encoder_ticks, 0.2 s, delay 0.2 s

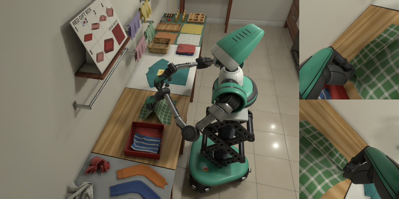R joints 53 36 -50 109 34 -83 42, 537 -105 115, -1 -2 -100, 99 16 -1, 0, tips 16 40 125, 22 53 127, 5 52 126, -13 47 122, -27 49 109. L joints 51 36 -46 108 34 -83 39, 541 110 117, 0 0 -100, -98 17 1, 0, tips 14 -43 124, 22 -50 126, 3 -51 126, -13 -47 122, -28 -49 110. Torso joints 256. Base. Camera 195 1247 1303, 22 -70 -68, -97 -25 -6
2649,2461,1484,3285,2436,1101,2528,0,16,40,125,22,53,127,5,52,126,-13,47,122,-27,49,109,2624,2453,1523,3280,2434,1107,2495,0,14,-43,124,22,-50,126,3,-51,126,-13,-47,122,-28,-49,110,256,0,0,2048

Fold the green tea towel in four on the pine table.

2714,2443,1494,3253,2480,1066,2507,0,21,86,98,18,25,112,5,37,118,-13,47,122,-27,49,109,2682,2428,1542,3250,2467,1063,2472,0,22,-84,97,18,-25,112,5,-37,118,-13,-46,122,-28,-49,110,256,0,0,2048
